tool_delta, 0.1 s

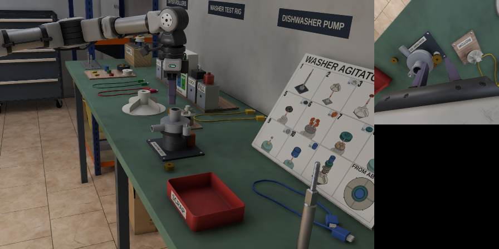R -32 310 1038, 1 100 0, 0 -1 100, 41. Camera 448, 1 35 94, 100 -4 0

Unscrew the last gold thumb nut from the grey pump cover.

R500500510500500514500
